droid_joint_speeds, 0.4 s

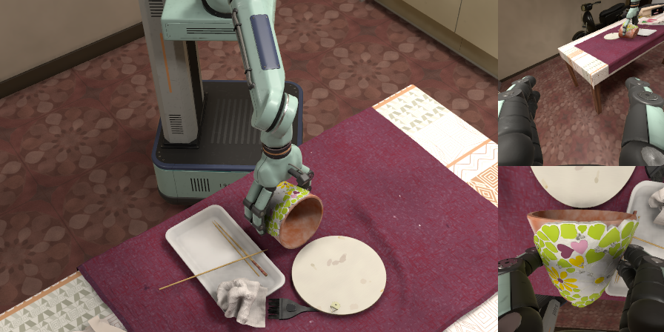R joints 74 35 -1 69 -21 62 47, 236 -886 75, 4 -5 -100, -73 -68 0, 112, tips 0 -66 177, 15 70 178, -15 66 178. L joints -19 25 -23 123 61 67 -80, 544 5 288, 21 -90 -37, -97 -16 -15, 152, tips 0 92 177, 15 -91 178, -15 -91 178. Torso joints 466. Camera 286 -1858 1261, -8 68 -73, 100 7 -4

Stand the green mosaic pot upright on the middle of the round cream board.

[0.10, -0.34, 0.12, 0.57, 0.42, -0.98, 0.27, 0.37, 0.000, 0.000, 0.000, 0.000, 0.000, 0.000, 0.000, 0.000, 0.000, 0.00, 0.00, 0.00, 0.00, 0.00, 0.00, 0.00, 0.00, 0.000, 0.000, 0.000, 0.000, 0.000, 0.000, 0.000, 0.000, 0.000, 0.000]
